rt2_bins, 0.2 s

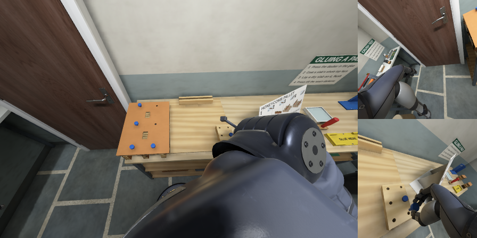R 158 -498 142, 0 0 -100, 15 -99 0, 17, tips 15 31 123, 23 63 125, 6 63 125, -10 41 58, -21 40 53. L 379 420 299, 0 0 -100, -100 0 0, 96, tips 15 12 123, 21 -106 124, 4 -106 125, -13 -107 122, -28 -104 102. Base. Head -38 55. Camera 106 -43 766, 45 -35 -82, -61 -79 0

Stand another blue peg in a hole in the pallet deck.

0 161 143 134 128 128 147 249 128 128 128 128 128 128 128 128 128 128 128 128 128 129 127 128 128 128 128 128 128 0 128 128 128 128 128 128 128 128 128 128 128 128 128 128 128 128 128 128 128 128
